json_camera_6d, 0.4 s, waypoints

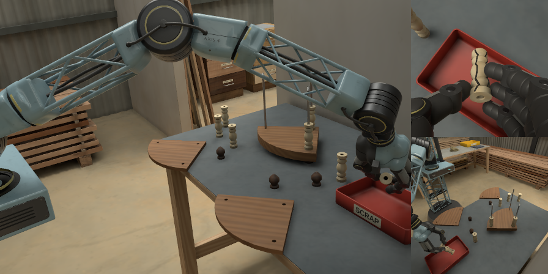R 456 99 1082, 37 57 74, 84 14 -53, 24, tips 0 -23 175, 30 15 177, 0 24 179, -30 16 177. Base. Camera 684, -10 -91 -39
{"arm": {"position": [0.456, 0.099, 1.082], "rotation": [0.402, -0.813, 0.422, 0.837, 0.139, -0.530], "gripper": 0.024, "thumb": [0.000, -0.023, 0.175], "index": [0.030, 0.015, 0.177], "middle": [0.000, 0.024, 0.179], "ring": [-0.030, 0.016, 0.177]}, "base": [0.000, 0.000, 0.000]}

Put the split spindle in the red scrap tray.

{"arm": {"position": [0.458, 0.109, 1.084], "rotation": [0.394, -0.813, 0.428, 0.841, 0.132, -0.524], "gripper": 0.009, "thumb": [0.000, -0.018, 0.174], "index": [0.030, 0.015, 0.177], "middle": [0.000, 0.014, 0.176], "ring": [-0.030, 0.016, 0.177]}, "base": [0.000, 0.000, 0.000]}
